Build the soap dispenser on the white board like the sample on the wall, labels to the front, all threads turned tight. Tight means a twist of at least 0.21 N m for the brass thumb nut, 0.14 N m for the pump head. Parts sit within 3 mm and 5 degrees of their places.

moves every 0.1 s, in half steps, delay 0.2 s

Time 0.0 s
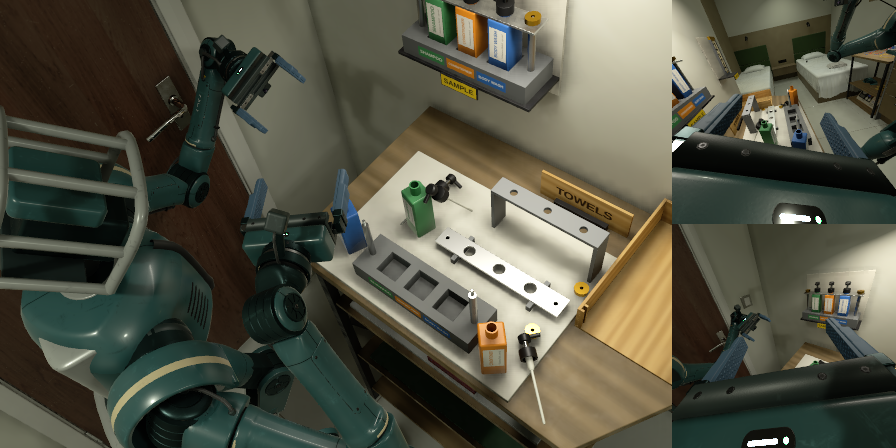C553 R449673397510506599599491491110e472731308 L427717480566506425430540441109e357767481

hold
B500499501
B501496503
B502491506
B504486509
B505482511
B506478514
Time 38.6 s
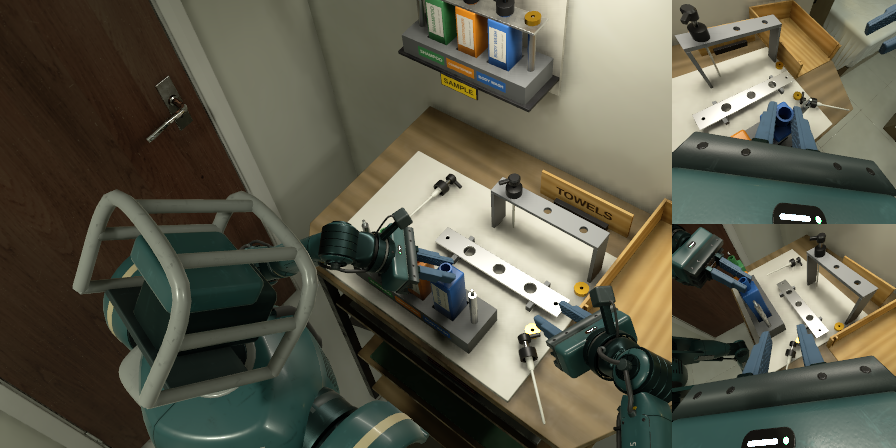C553 R533744373462557573589500546036e532715260 L498758403580560503504500400020e399772424

hold
hold
L500502500500498500515
hold
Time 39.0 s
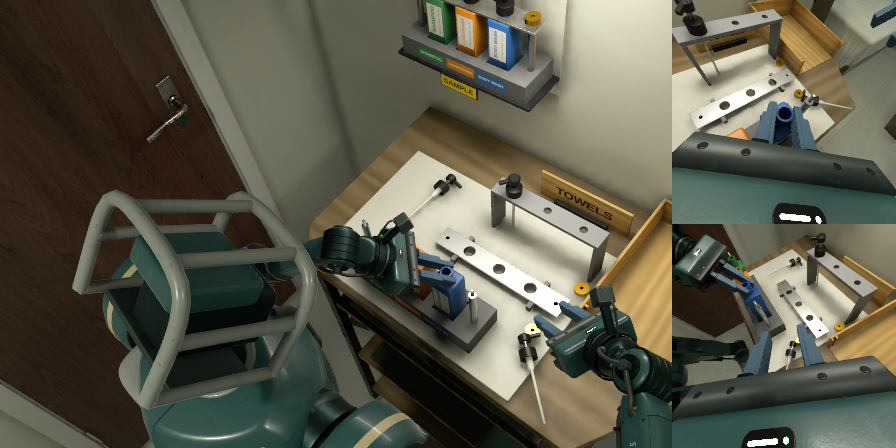C553 R533744373463557573589500546036e532715260 L498760403580560503504500400020e398772423

hold
hold
hold
hold
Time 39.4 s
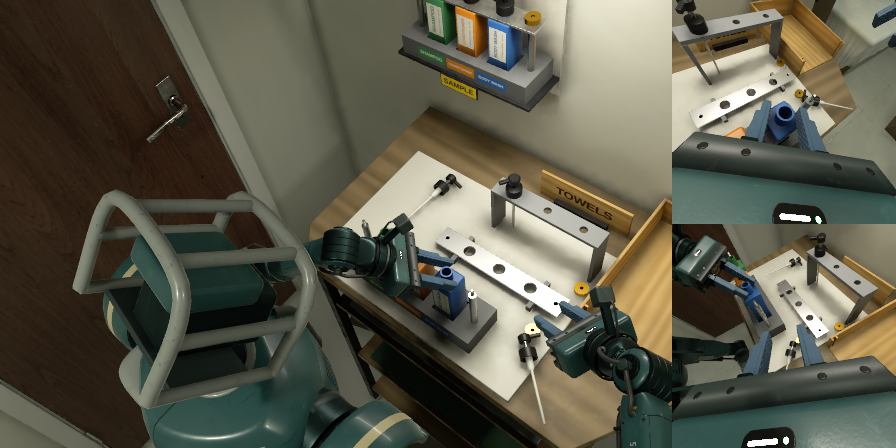C553 R533744373462557573589500546036e532715260 L498760403580560504505500400035e398773423

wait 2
R497506514495498497500 L492488500
R494514532488496491530 L484476500
R488526557479490485500 L471462509
R482536574470488478500 L460452519
R480542584465486475500 L452452538
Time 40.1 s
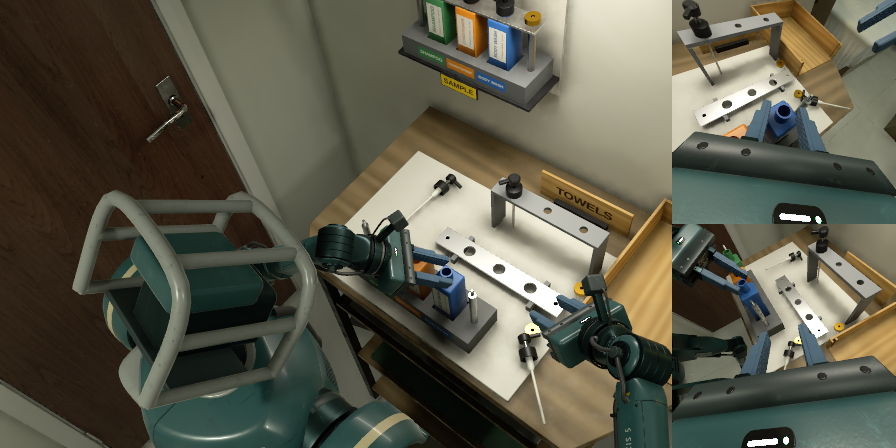C553 R532746377464563569588499548044e535717264 L495757404580560504505500400035e398772424

R479542585465486473500 L447460555e459486533
R479542585465486473500e520498647 L445474573e437486530
R477540585465486473500e507486650 L447486584500500500500e422484526
R478540583464484471500 L448492588e414482522
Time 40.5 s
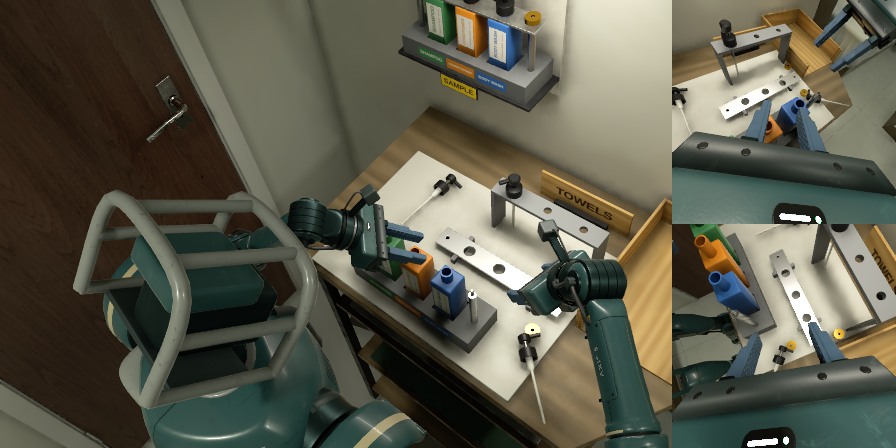C553 R528755395471583547582496557066e543723291 L485747413580560503505499400035e393768430

R476542581464484471500 L449496590500500498500e416482516
R477544577465486473500 L451498591e420482509
R477546569469486476500 L451500591e429482503
R481548551476488480500 L451500591
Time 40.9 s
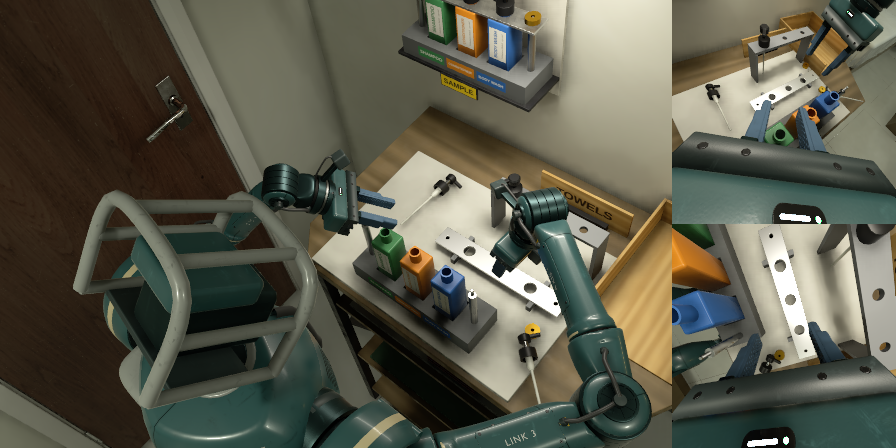C553 R523764413486597520574497567066e541719324 L473745432581559503505499400035e376764435

R488550534483492486500 L451500593
R496542517490496491500 L453498589
R496532507 L451500589500500498500
R497520503 L449502590e470488497
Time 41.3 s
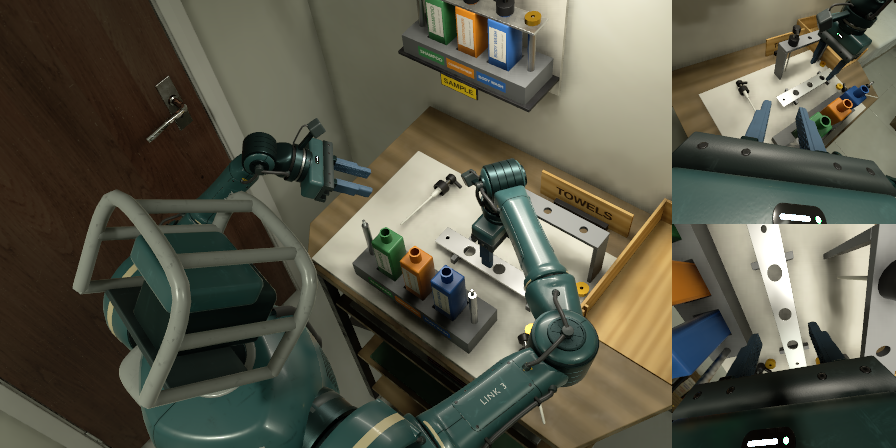C553 R519774423498600502569500572066e531719346 L462745452581559503505499400035e362760436

R500510502500500500500 L450502587
R500504500 L458502572
L463502557
L474502537
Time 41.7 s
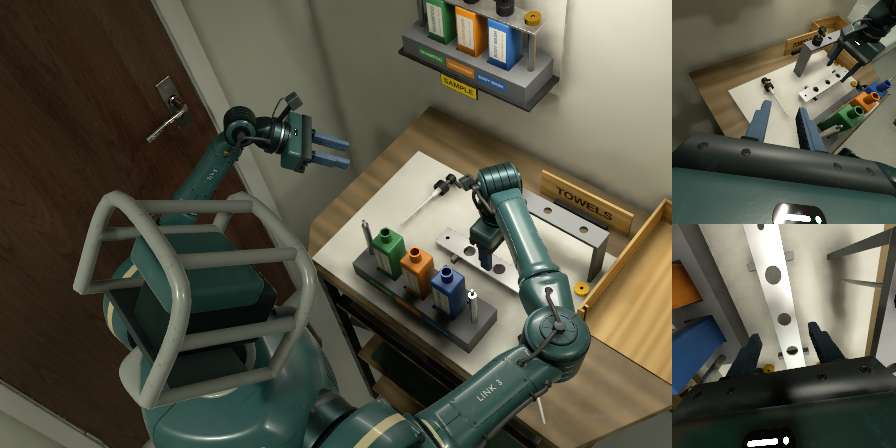C553 R519778424499600501569500573066e529721349 L451745471582558503504499400035e355757435

R500500500 L484502523
hold
L499500504
hold
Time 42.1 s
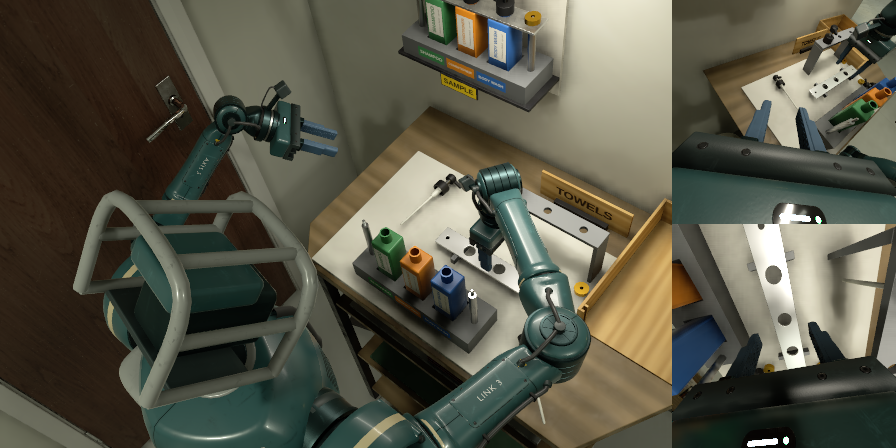C553 R519778424499600501569500573066e529721349 L446746478582558503504499400035e352755436

hold
R500510500
R502520500
R502538499
R500550498
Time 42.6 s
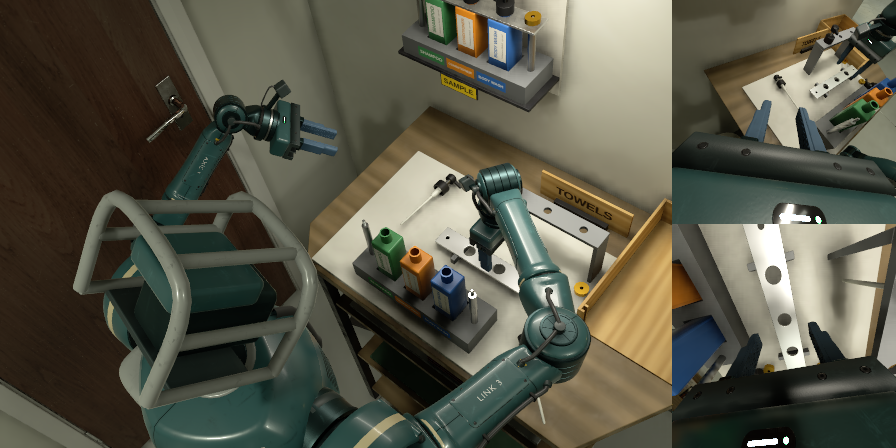C553 R519779424499600501569500573066e529721349 L446746478582558503505499400035e352754436

R500554500
R500548500500500498484
R500534500
R500520500
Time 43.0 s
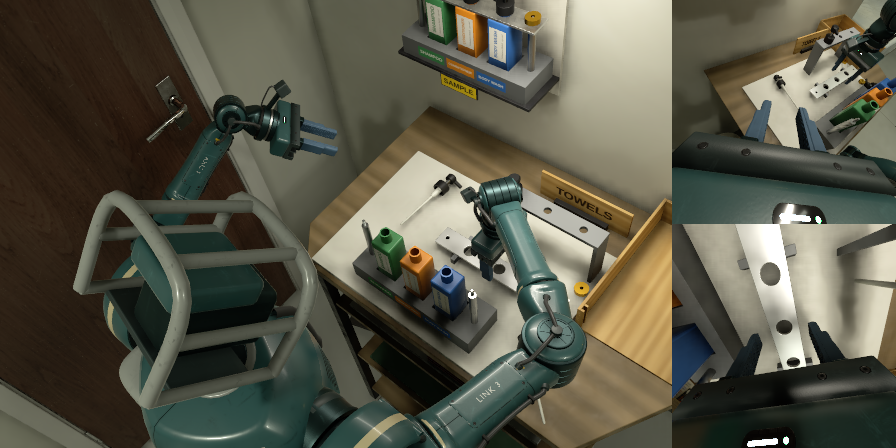C553 R520788424499600501569500573066e528726349 L446746478582558503505499400035e352754436

hold
hold
hold
hold
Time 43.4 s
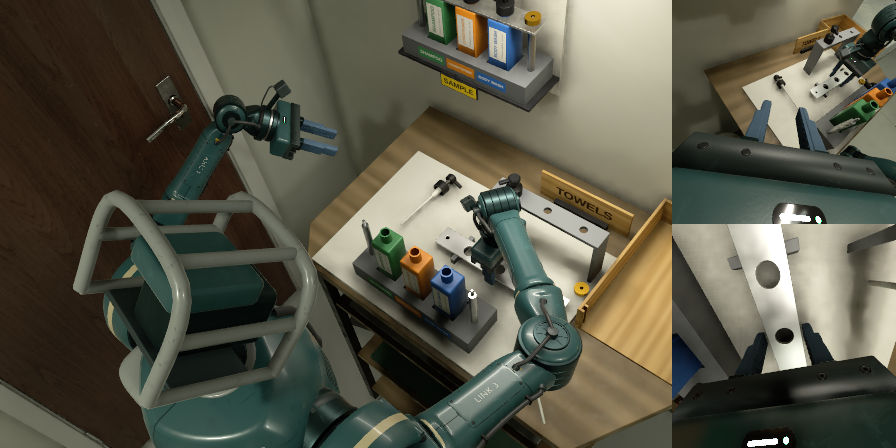C553 R519793424500600501569499573050e527728349 L446746478582558503505499400035e352754436

hold
R502500500500500500486
hold
R500500500
hold
R498492500
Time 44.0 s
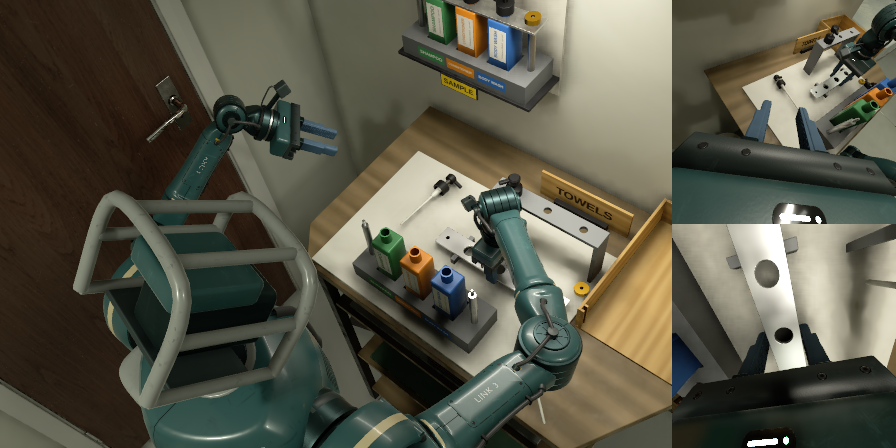C553 R520793424500600501569499573044e527728349 L446746478582558503505499400035e352754436

R496478499
R488452499500500500490
R471426499
R457408498
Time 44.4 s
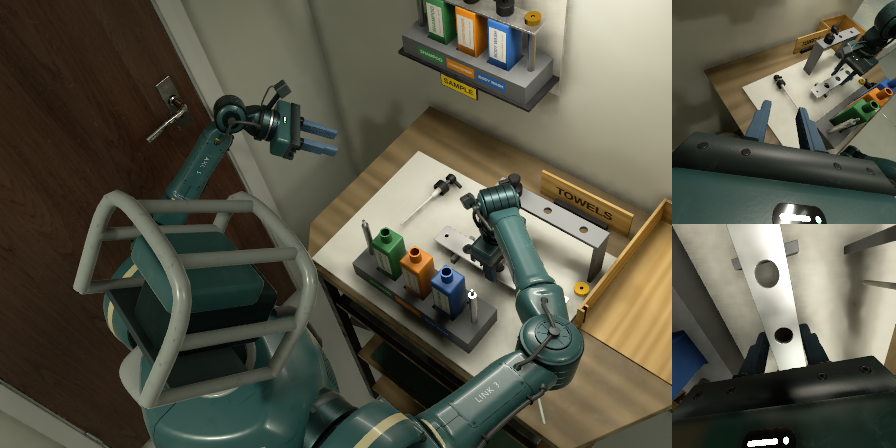C553 R519790424500600501569499573043e527727349 L446746478582558503505499400035e352754436

R448404493
R444408493
R441410490
R435414488
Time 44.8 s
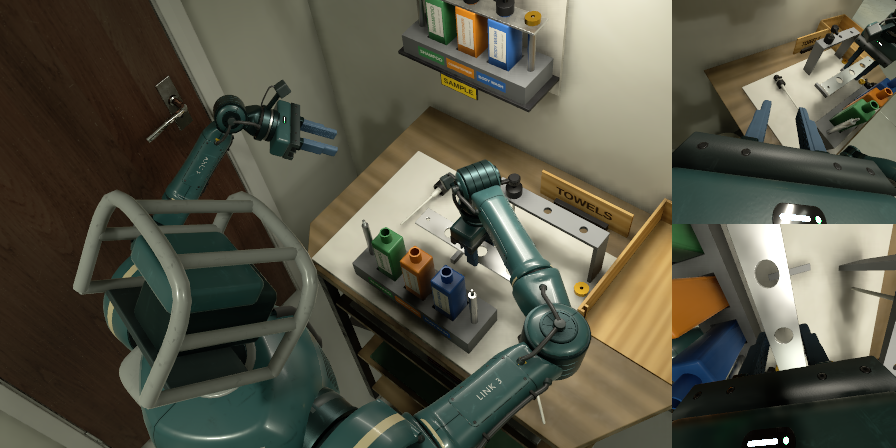C553 R510771422500600501569499573043e529719349 L446746478582558503505499400035e352754436

R428418484
R424430481
R421446479
R431472481
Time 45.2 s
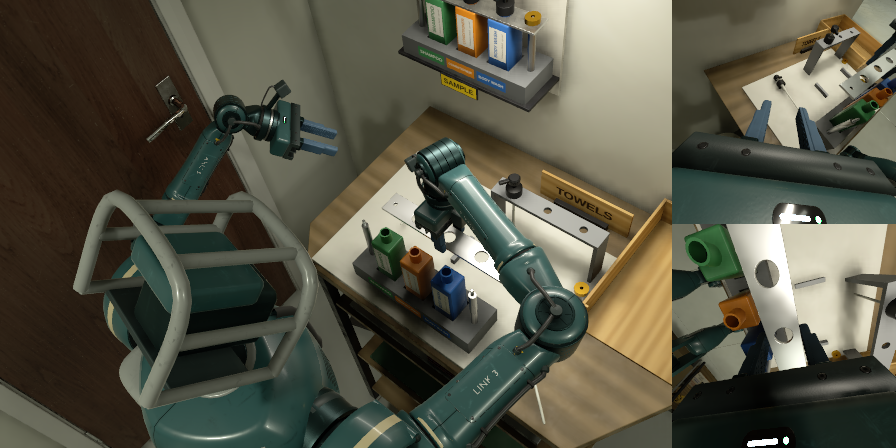C553 R495753419500600501569499573043e528710351 L446746478582558503505499400035e353754436

R448502485
R467520490
R485526494
R497520497
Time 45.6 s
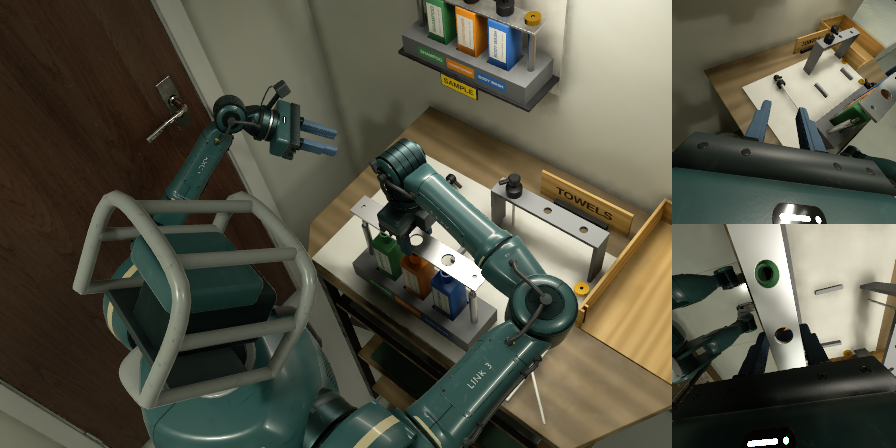C553 R482749415500600501569499573043e525707354 L446746478582558503505499400035e352754436

R500510500
R500504500
R500502500
hold
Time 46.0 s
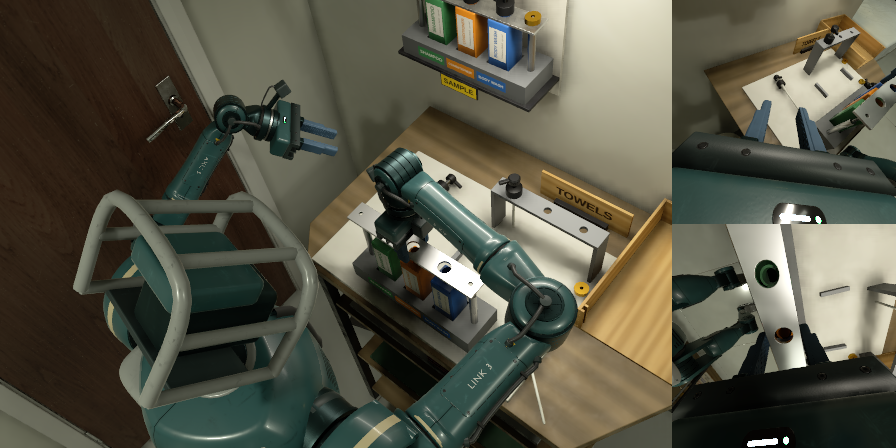C553 R481753415500600501569499573043e525709354 L446746478582558503505499400035e352754436

hold
R502500500
R502502500
R502506499
R502508499500500502500
R500508498
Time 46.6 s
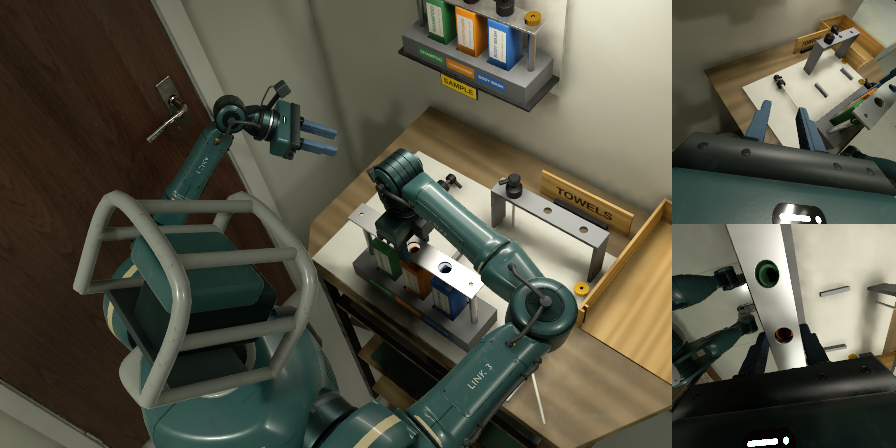C553 R481753415500600501569499573043e525710354 L446746478582558503505499400035e352754436

R500508498
R500506500
hold
R500500500
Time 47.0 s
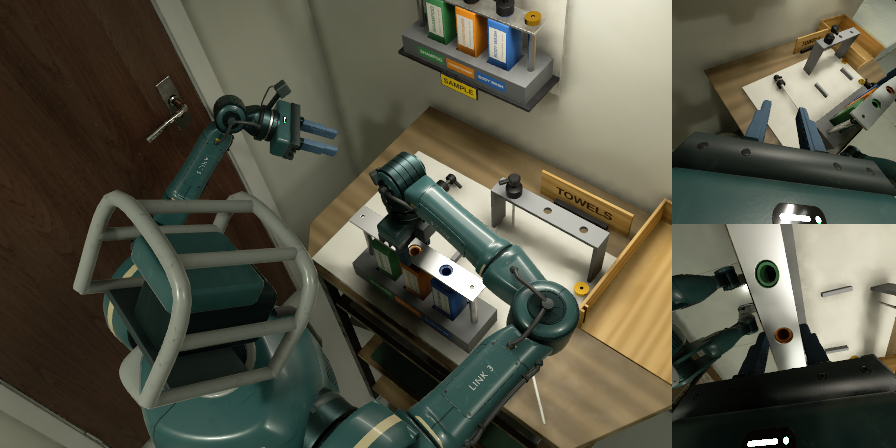C553 R481755415499600501569500573043e526711354 L446746478582558503505499400035e352754436

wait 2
R500500500
R500502500500500498500
R500504500
R498506500500500498500
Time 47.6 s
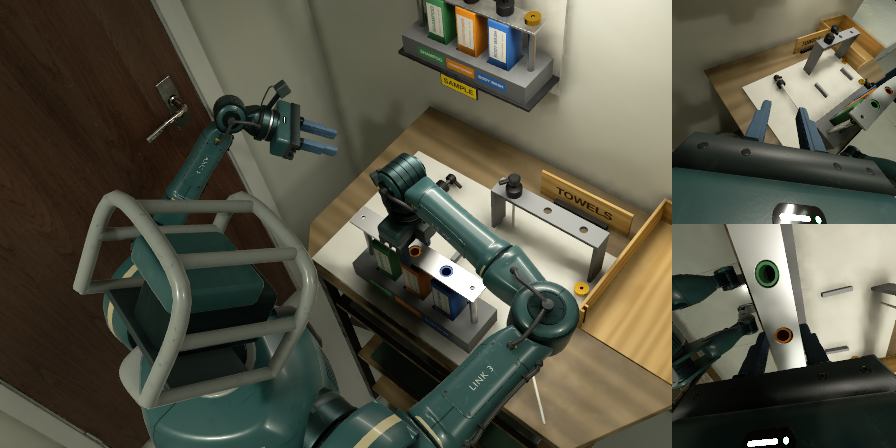C553 R481756415499600501569500573043e526711354 L446746478582558503505499400035e352754436

R500510500
R500514500
R500516500
R500516500
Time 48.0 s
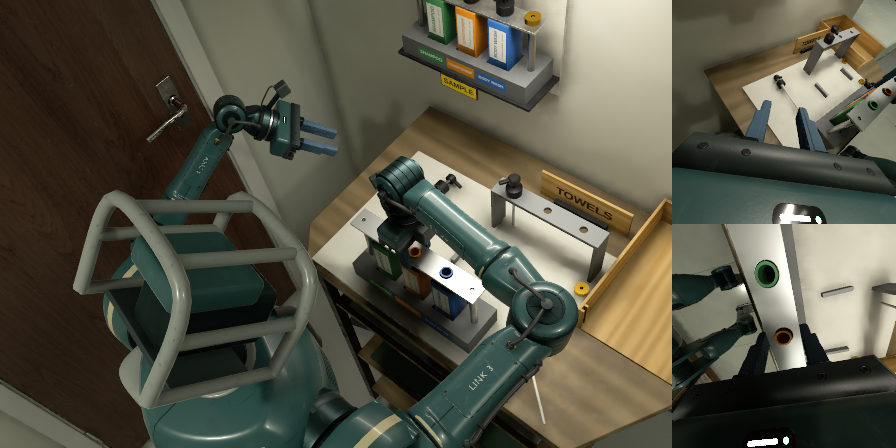C553 R481758415500600501569499573043e525712354 L446746478582558503505499400035e352754436

R500510500
R500506500500500500511
hold
hold
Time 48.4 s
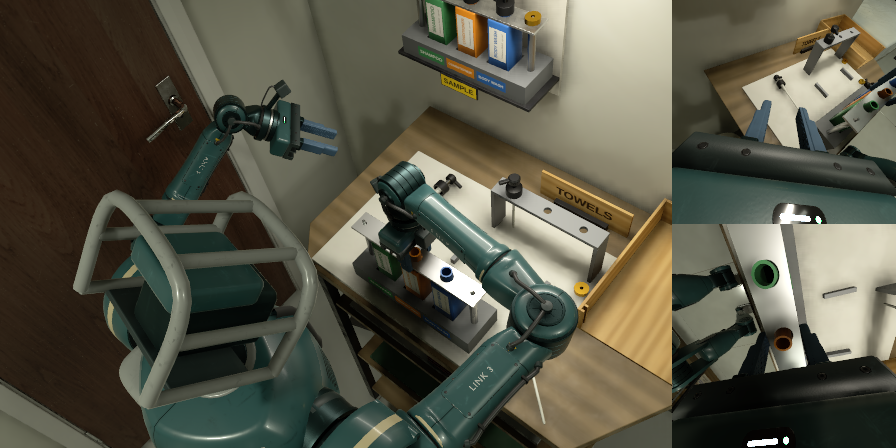C553 R481761415500600501569499573043e525713354 L446746478582558503505499400035e352754436

hold
hold
hold
R500486500
R500468500502502499500
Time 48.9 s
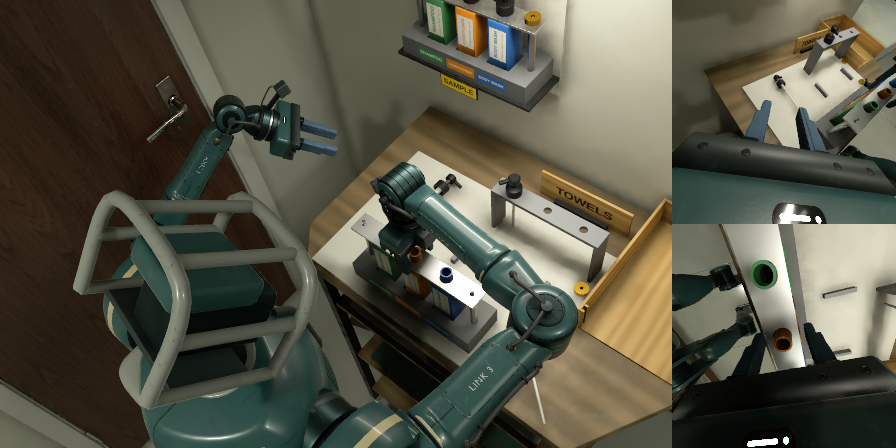C553 R481761415500600501569499573054e525714354 L446746478582558503505499400035e352754436

R500452500505508497500
R502448500507516498481
R509458504514528495500
R515474506518540492500
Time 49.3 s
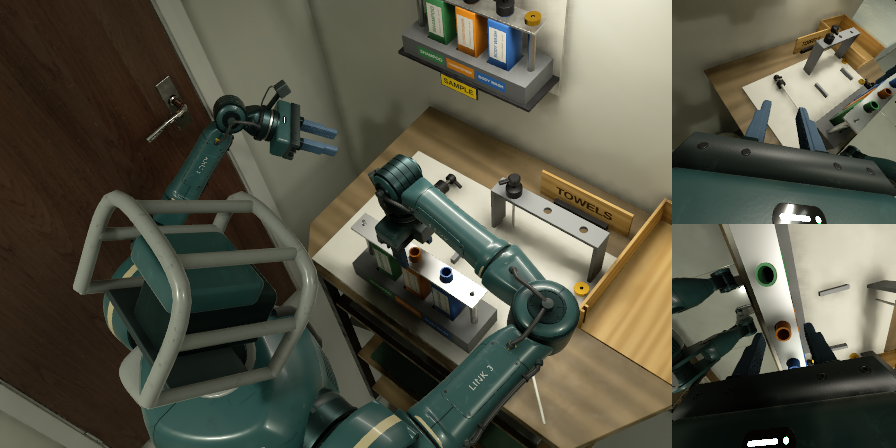C553 R481754415502600503572496570054e526711354 L446746478582558503505499400035e352754436

R521484505521548491500
R530492505521550491500
R536496505521552491500
R538498503521552491500
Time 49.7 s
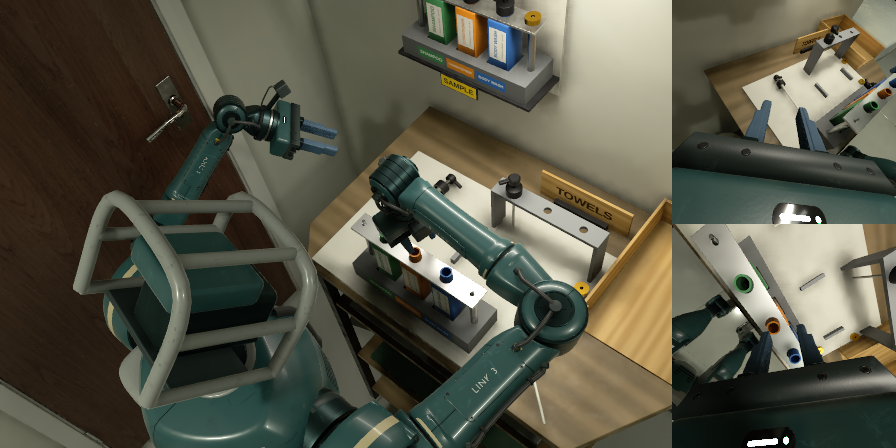C553 R485748416510598515589484543035e528706351 L446746478582558503505499400035e353754436

R543500502523552489500
R546504499523552489500
R550508498521552491500
R552510498521552491500
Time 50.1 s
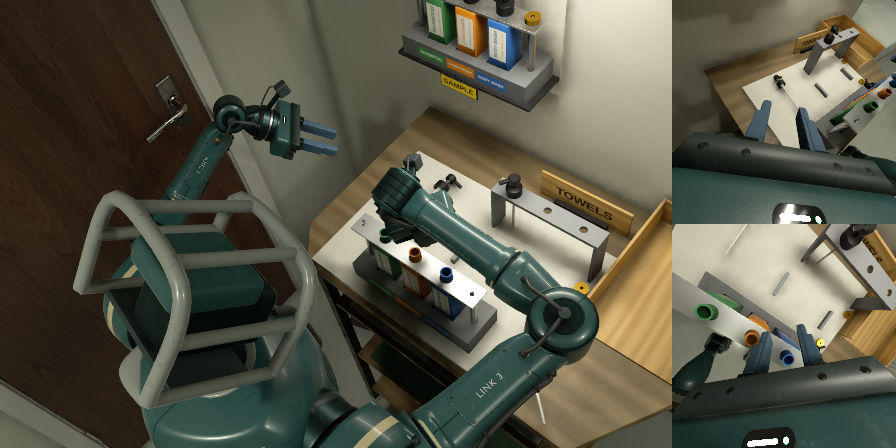C553 R494748416525594525596474503035e530705348 L446746478582558503505499400035e352754436

R554514497521552491500
R556516497523552489500
R557520495523552489500
R559524494521552489500
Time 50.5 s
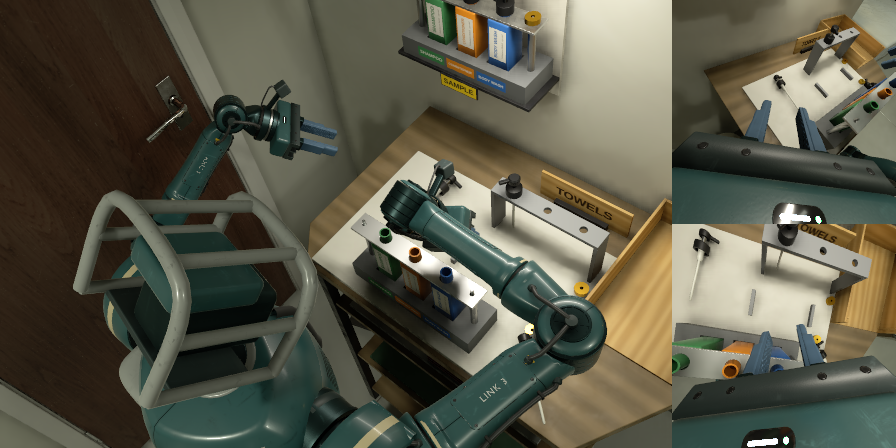C553 R505750416541587527588471462035e532707345 L446746478582558503505499400035e352754436

R562528492521552491500
R564532493523550491500
R564538493523550489500
R564542491521552489500e500508500
